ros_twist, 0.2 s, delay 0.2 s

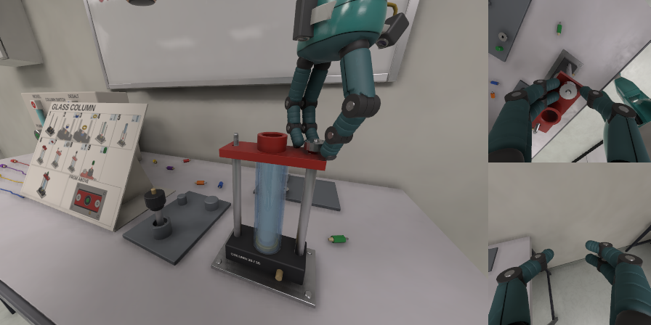R 593 -293 1106, 84 15 -53, 18 -98 0, 48, tips 0 -33 145, 12 32 146, -12 32 147. L 378 150 1010, -1 1 -100, -53 -85 0, 30, tips 0 24 145, 12 -23 147, -12 -24 146. Base. Head 46 21. Camera 172 67 1058, 65 67 -36, 72 -70 0

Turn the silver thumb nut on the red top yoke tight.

right_twist: {linear: {x: 0.000, y: 0.000, z: 0.000}, angular: {x: 0.00, y: 0.00, z: 0.00}}
right_gripper: {position: 0.048}
right_thumb: {thumb_x: 0.000, thumb_y: 0.000, thumb_z: 0.000}
right_index: {index_x: 0.000, index_y: 0.000, index_z: 0.000}
right_middle: {middle_x: 0.000, middle_y: 0.000, middle_z: 0.000}
left_twist: {linear: {x: 0.000, y: 0.002, z: -0.001}, angular: {x: 0.00, y: 0.01, z: 0.02}}
left_gripper: {position: 0.023}
left_thumb: {thumb_x: 0.000, thumb_y: -0.023, thumb_z: 0.000}
left_index: {index_x: 0.000, index_y: 0.023, index_z: 0.001}
left_middle: {middle_x: 0.000, middle_y: 0.023, middle_z: 0.000}
cmd_vel: {linear: {x: 0.000, y: 0.000}, angular: {z: 0.00}}
head: {pan: 0.00, tilt: 0.00}
